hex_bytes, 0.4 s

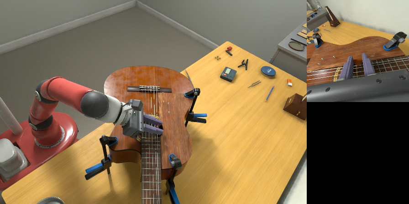R 68 580 388, 86 50 4, 5 0 -100, 24. Camera 853, 7 76 65, 100 -9 0

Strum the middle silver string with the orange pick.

77E801803800800800DDD
